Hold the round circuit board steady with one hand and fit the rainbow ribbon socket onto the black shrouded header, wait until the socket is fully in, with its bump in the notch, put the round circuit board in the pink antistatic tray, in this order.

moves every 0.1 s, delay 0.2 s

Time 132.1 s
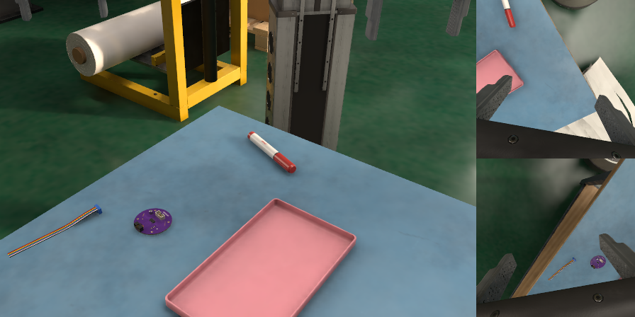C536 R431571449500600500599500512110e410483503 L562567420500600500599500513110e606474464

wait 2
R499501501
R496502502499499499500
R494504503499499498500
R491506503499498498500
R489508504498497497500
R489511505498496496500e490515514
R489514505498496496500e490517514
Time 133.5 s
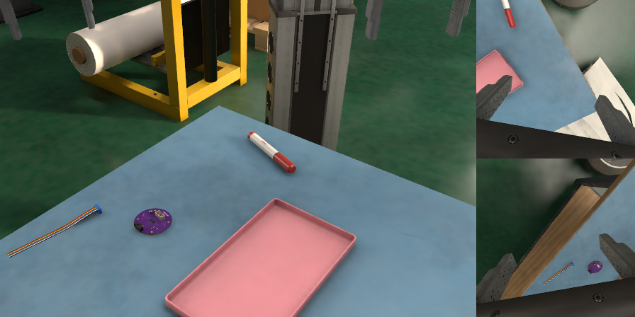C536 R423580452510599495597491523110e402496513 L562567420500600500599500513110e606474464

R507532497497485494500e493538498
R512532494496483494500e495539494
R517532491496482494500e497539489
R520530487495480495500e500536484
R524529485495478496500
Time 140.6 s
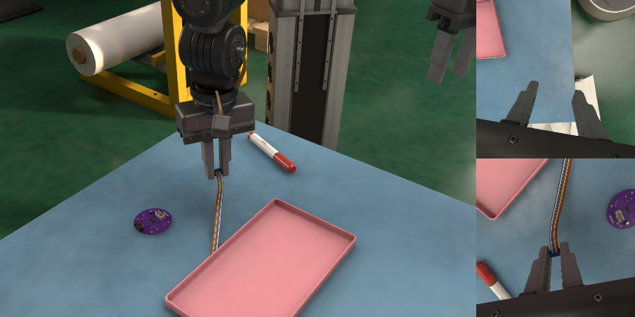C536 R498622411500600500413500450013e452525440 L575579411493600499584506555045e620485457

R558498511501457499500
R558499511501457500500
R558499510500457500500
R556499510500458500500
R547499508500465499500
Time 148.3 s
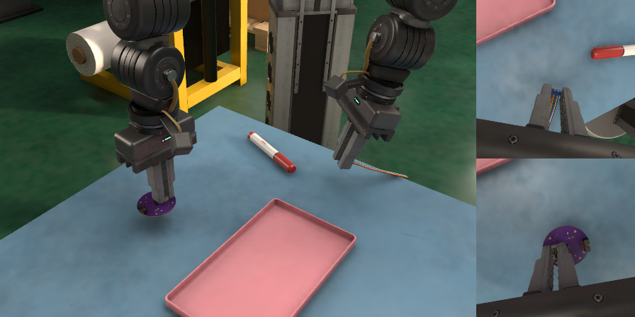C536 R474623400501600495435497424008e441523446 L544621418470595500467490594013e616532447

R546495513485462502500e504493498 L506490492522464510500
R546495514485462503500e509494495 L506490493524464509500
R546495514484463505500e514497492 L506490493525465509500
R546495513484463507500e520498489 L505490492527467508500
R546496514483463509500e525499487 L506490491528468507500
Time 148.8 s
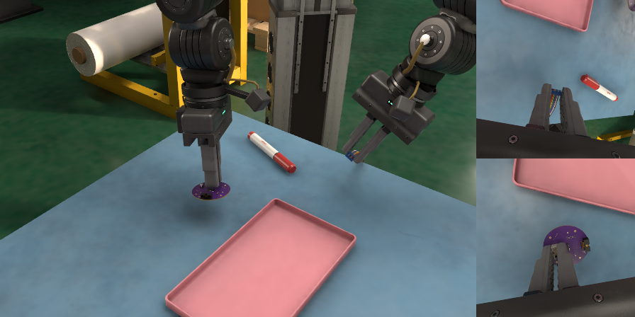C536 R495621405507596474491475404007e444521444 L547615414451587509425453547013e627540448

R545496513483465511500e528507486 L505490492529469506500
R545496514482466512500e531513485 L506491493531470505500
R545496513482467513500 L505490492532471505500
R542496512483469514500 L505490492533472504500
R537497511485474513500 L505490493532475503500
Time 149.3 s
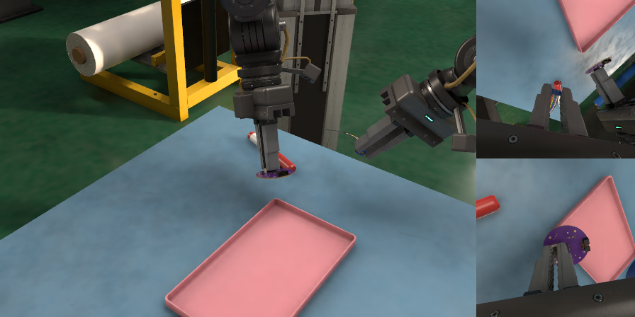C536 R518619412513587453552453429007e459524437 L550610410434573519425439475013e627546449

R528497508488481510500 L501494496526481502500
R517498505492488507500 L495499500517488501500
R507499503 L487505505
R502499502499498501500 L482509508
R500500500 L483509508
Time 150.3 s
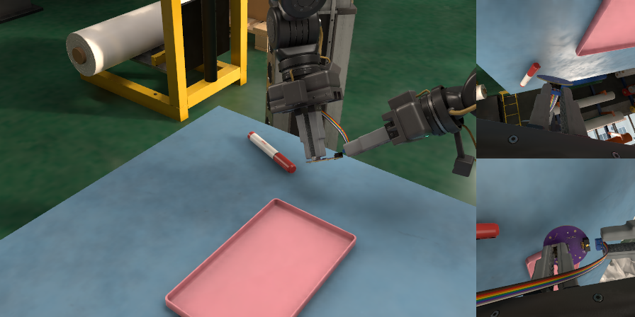C536 R532618416517579441581454463007e475525433 L544611411425561524443459429013e619551450

R492504504
R485508507501500500500
R480509509504501501500
R479507508509502501500
R476506508516504502500
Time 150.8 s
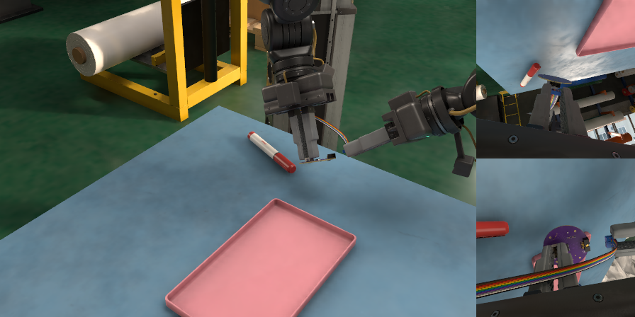C536 R529620418517579441581455462007e472526433 L544611411425561524443458429013e620551450

R471506509521506503500
R466506511525507505500
R464506512527507505500e480485508
R466505511527507505500
R469505510525507505500
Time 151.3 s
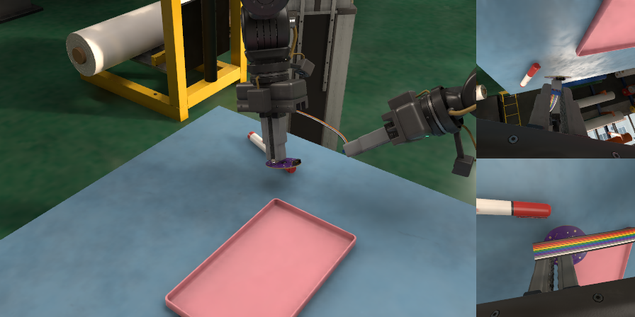C536 R513624423507596472578477442007e458521438 L544611411425561524443458429013e620551450

R477505508518505505500
R484508505512504504500
R492514503506502502500
R497520501
R499519501
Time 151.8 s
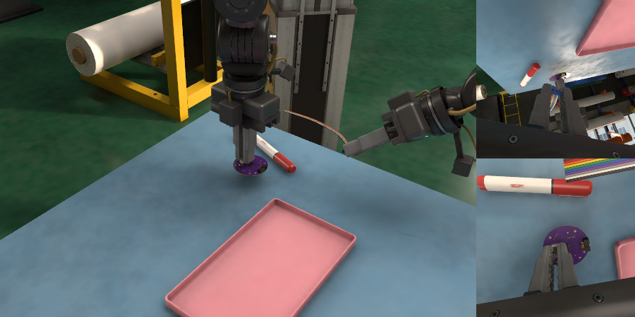C536 R503627426500600499574499432007e455520439 L544611411425561524443458429013e620551450

R500513500499500500515
R500506500499500500511
hold
hold
hold
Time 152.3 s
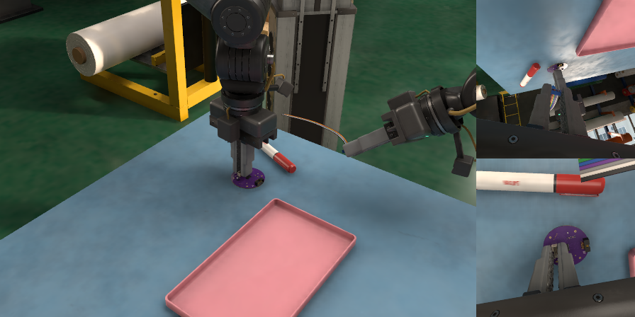C536 R502633427500600500574500432015e456525438 L544611411425561524443458429013e620551450

R500502500
R501504500
hold
hold
R500502500 L500500499
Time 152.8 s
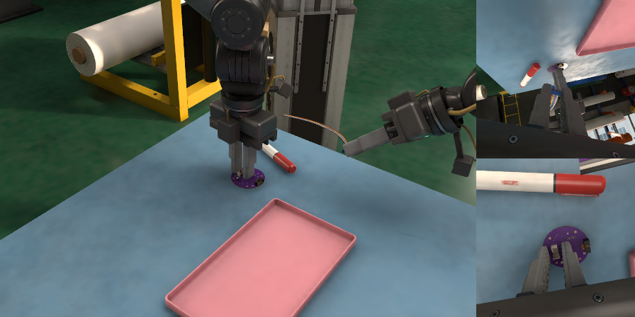C536 R502634426500600500573500432017e456526438 L544611411425561524443458429013e620551450

hold
hold
hold
hold
R500501500
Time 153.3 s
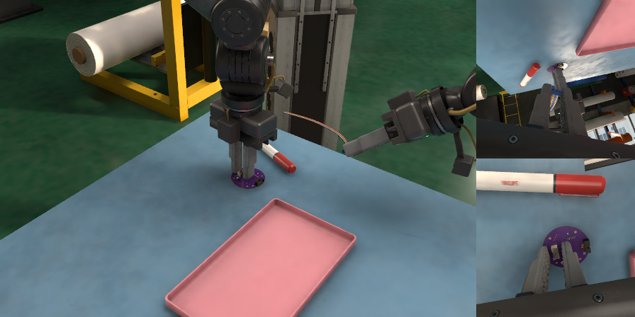C536 R502634426500600499573499432018e456526438 L544611411425561524443458429013e619551450

R500501500501500500482
hold
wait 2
R500501500
hold
hold
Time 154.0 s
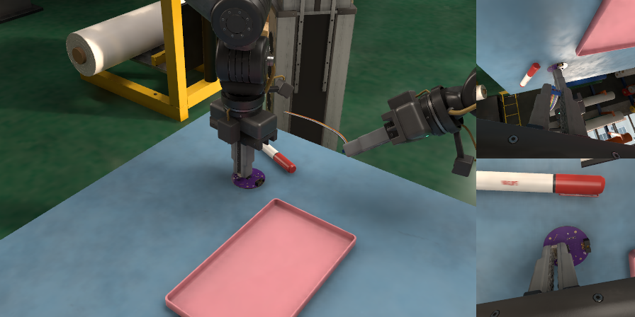C536 R502634426500600500574500432007e456526438 L544611411425561524443458429013e619551450

R500495500
R500488500
R501478500499500500500
R503472500497499500500
R510476497492497498500
R519484495486496496500
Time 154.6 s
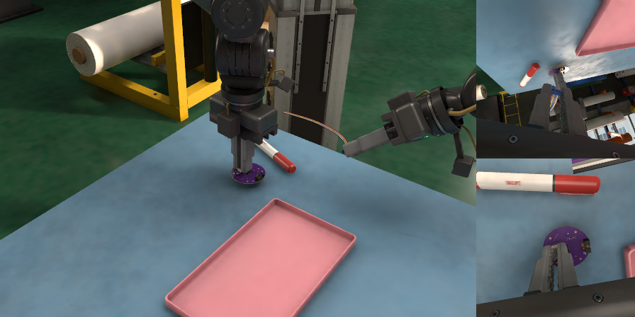C536 R503629426500600500574500432007e455523439 L544611411425561524443459429013e619551450

R528492492479494495500
R534496490474492494500e516506493
R537498489471492494500
R537498489471492495500
R532498490475494496500
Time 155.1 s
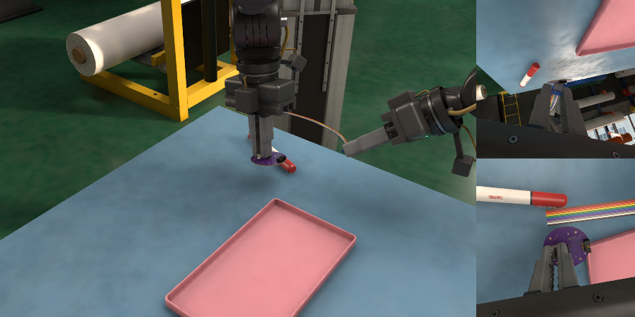C536 R512622423507596473578478442007e457520438 L544611411425561524443459429013e619551450

R526497491481495497500
R522495492488497498500
R520492493
R516491494
R512493495
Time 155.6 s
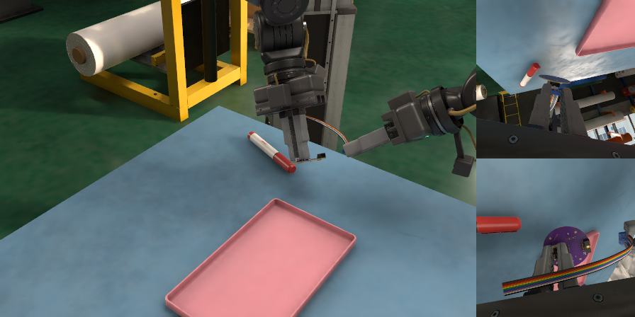C536 R528620418517579441581454463007e472527433 L544611411425561524443459429013e619551450

R506496497
hold
hold
R500500500
hold
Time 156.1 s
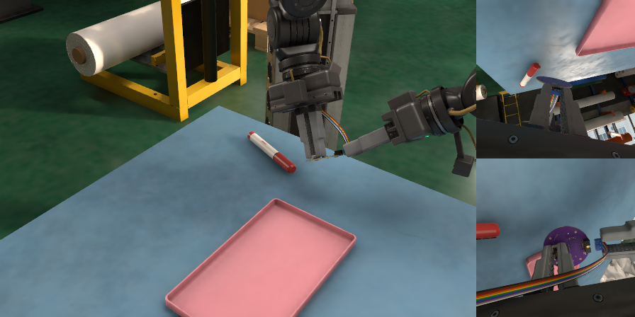C536 R532618416517579441581454463007e475525433 L544611411425561524443458429013e620551450

hold
hold
L499501501
L498502502
L497502502
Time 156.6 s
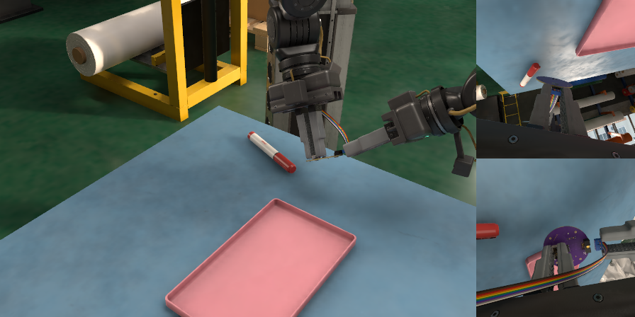C536 R532618416517579441581454463007e475525433 L544611411425561524443458429013e620551450

L497502502
L496502502
L496502502
L496502502
L496502502
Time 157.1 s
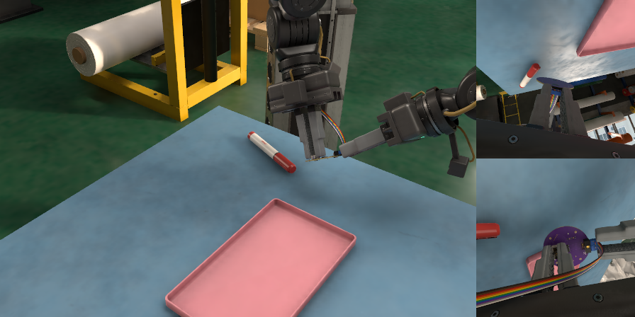C536 R532618416517579441581455463007e475525433 L542612412425561524443458429013e619552450

hold
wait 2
L496501502
L495502503501500501500
L494503504
L493503504501501502500
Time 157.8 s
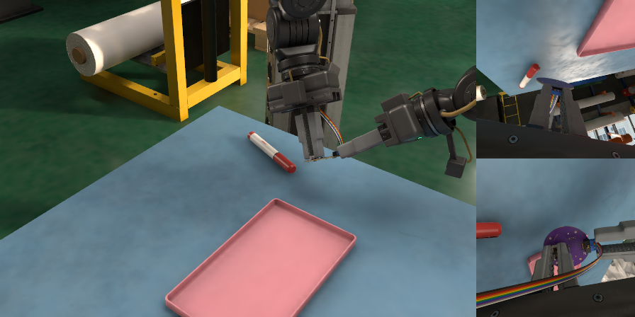C536 R532618416516579441581455462007e475525433 L542612412425562524443459429013e619552451

L493503504
L493503504
hold
L494502504
hold
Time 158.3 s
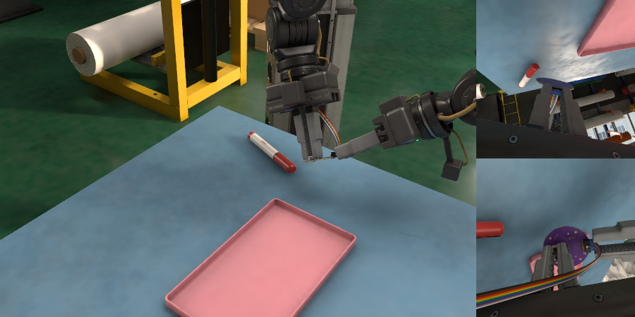C536 R531618416516579441581456462007e475525433 L541613412424560524444458428013e618553451

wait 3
L497501503
L498500502
L500499501500501500500
L501498500
L502498500499500499500
L503498500
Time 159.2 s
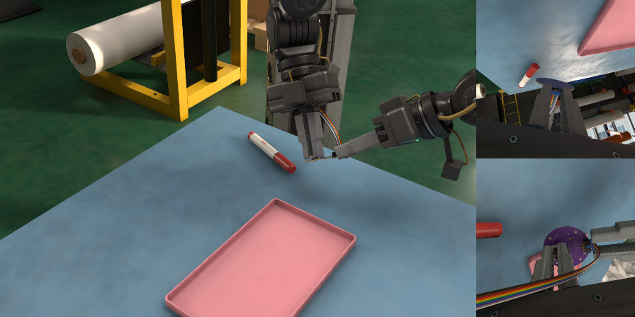C536 R532618416517579441581455462007e475525433 L541613412424560525444458429013e618552451

L502498500
hold
hold
L500500500
L499500500500500500514
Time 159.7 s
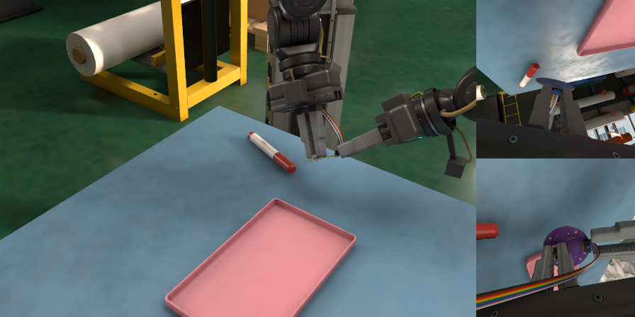C536 R533618416517579441581454463007e475525433 L542612412425561524444458429013e619553451

L500500501500500500511
L500500501
hold
hold
hold
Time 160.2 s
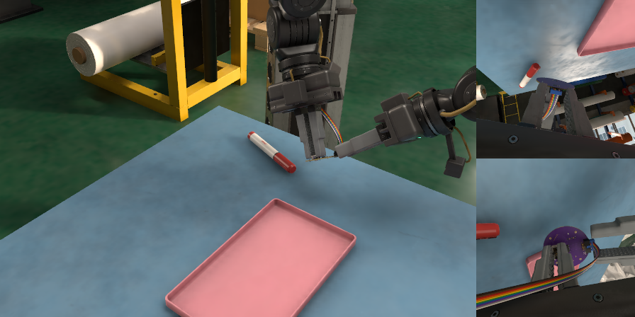C536 R532618416517579441581454463007e475525433 L542612412425561524444458429024e619553451

L503497499
L508494497
L517488494
R500500499 L524483492
R498500495502502499500 L527480491e519482497
R494501488506505499500 L526480491e517481497
R488503477512509497500 L520485493
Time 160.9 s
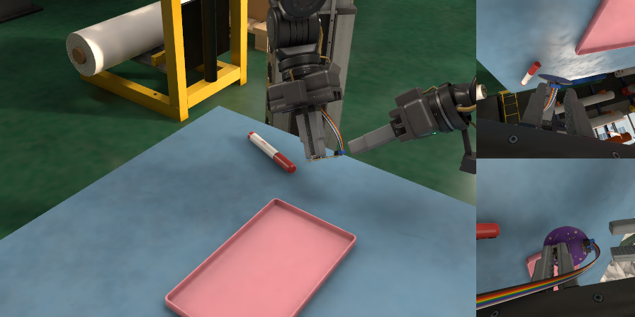C536 R532618416517579441581454463007e475525433 L547608410425561524444458429024e623550450

R482505466518513496500 L513490496
R477506456522517496500 L505496498
R474506451524519497500 L501498499
R473506449524521499500
R475506451524522500500e530500493
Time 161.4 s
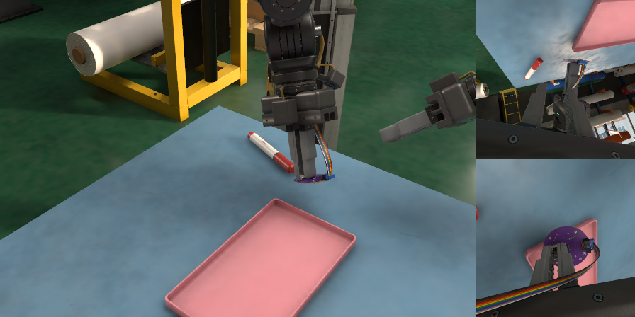C536 R524620401511591461568464436007e465523435 L556602407425561524444458429024e628543449

R479505458520520502500
R483503464516516503500
R485503472513513503500
R488502478509510502500 L500500501
R492501485505507502500
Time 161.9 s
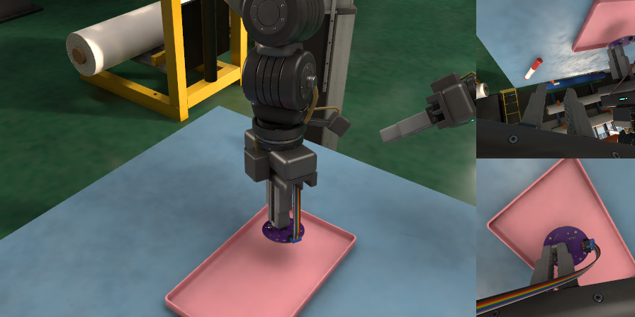C536 R513623379502600493543493410007e485527432 L556602407425561524444458429024e628544449

hold
hold
R499499500500500500500
hold
R500500500
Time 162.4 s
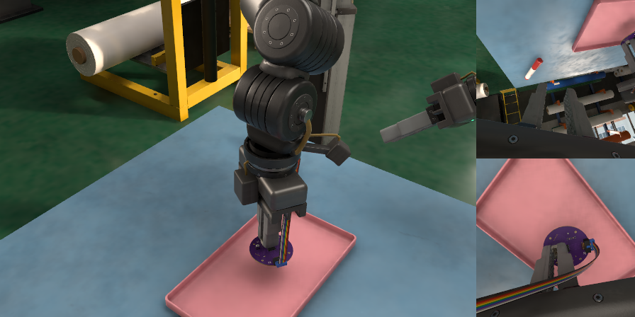C536 R511623374500600500535500407007e494531431 L556602407425561524444458429024e628544449

hold
hold
hold
R500507500
R500515500
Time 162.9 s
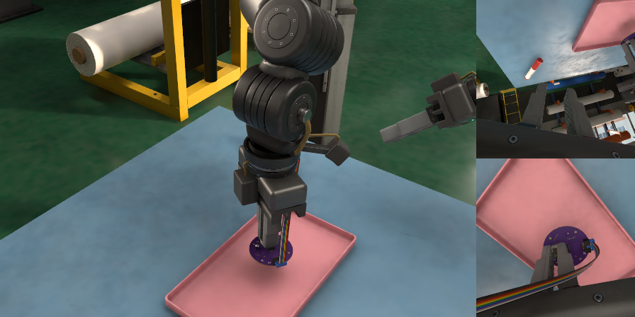C536 R511623374500600500535500407007e494532431 L556602407425561524444458429024e628544449

R500521500
R500521500
R500517500
R500511501
hold
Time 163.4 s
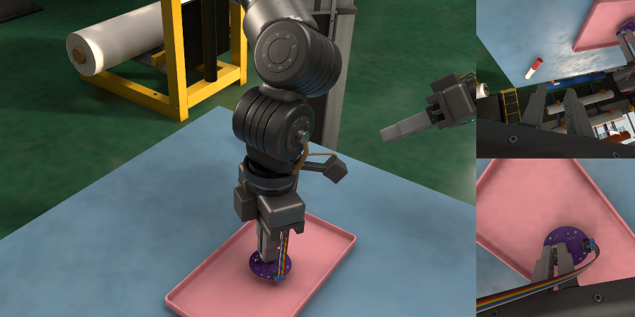C536 R511631374500600500535500407007e497537432 L556602407425561524444458429024e628544449

hold
hold
R500501500
R500500500500500500514
R500500500500500500510
hold
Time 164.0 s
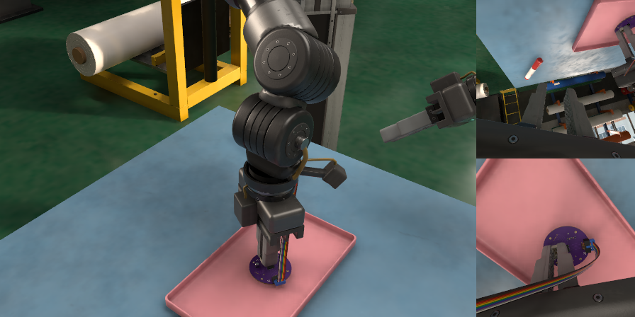C536 R511633374500600500535500406007e497539432 L556602407425561524444458429024e628544449

hold
R500499500
R500495500
R500489500
R500481501
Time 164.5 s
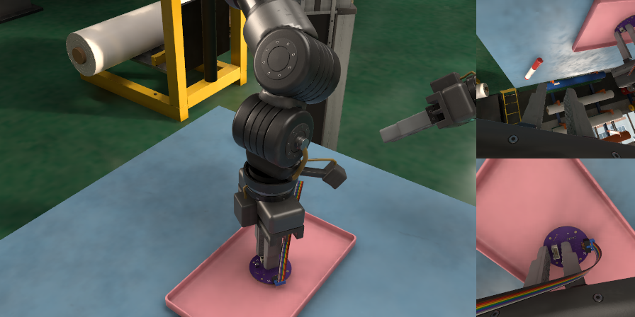C536 R511632374500600500535500407017e497539432 L556602407425561524444458429024e628544449

R500475501
R499471500
R500467500
R500461500
R500455500
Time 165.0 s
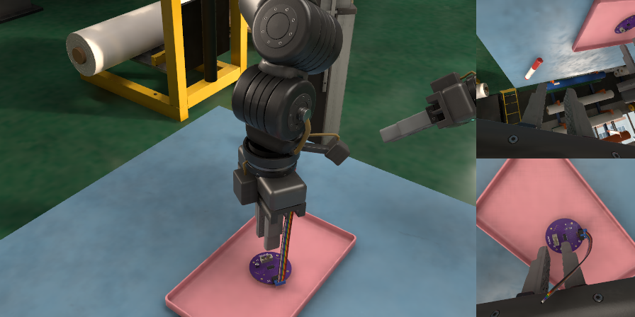C536 R510620374500600500535500406017e493529431 L556602407425561524444458429024e628544449

R500450501
R500448501
R500452501
R500459500
R500471501
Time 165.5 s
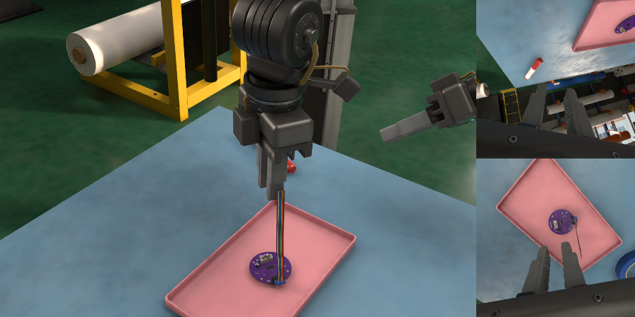C536 R510596374500600499535499406017e491512433 L556602407425561524444458429024e628544449

R500481500
R500491500
hold
hold
hold
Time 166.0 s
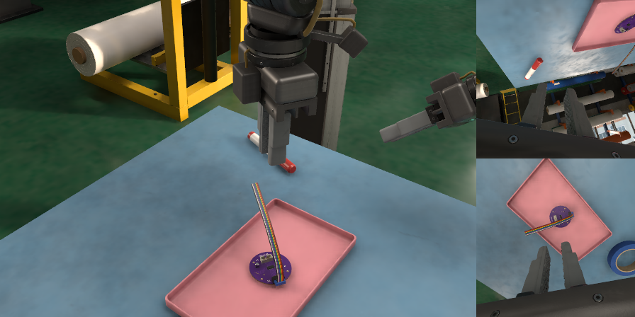C536 R511587374500600500535500407017e492507434 L556602407425561524444458429024e628544449

hold
hold
hold
hold
hold
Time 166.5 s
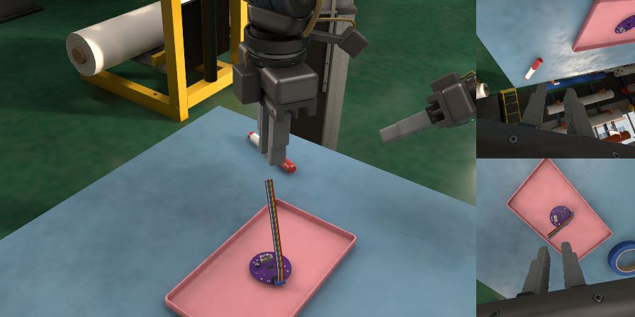C536 R510587374500600500535500406017e492507434 L556602407425561524444458429024e628544449

hold
hold
hold
hold
hold
